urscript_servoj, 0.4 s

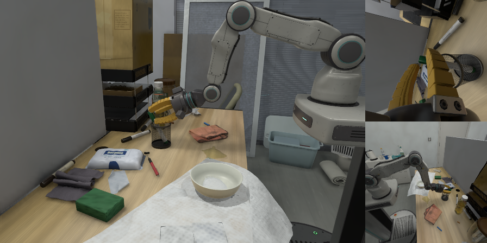R joints 4 67 104 -56 60, 683 -40 126, 90 -6 -42, -40 -47 -79, 34. Torso joints 538. Camera 462 888 425, 11 -94 -32, -99 -12 2
servoj([0.0657, 1.1702, 1.8071, -0.9713, 1.0511])
rq_move(168)
set_torso([0.538])

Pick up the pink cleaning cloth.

servoj([0.0869, 0.9745, 2.0111, -0.8610, 0.9688])
rq_move(171)
